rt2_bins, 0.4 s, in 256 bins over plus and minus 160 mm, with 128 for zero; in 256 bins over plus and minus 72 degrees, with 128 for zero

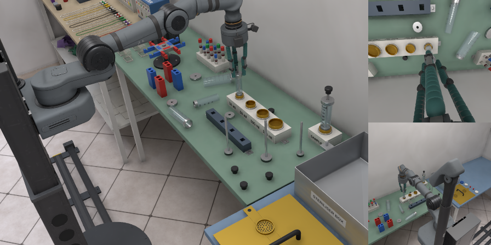R 742 -44 169, 2 -1 -100, -64 77 -2, 32. Base. Camera -51 -1293 1069, 31 73 -60, 87 -48 -13

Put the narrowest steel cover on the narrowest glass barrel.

0 128 128 128 130 129 46 212 128 128 128
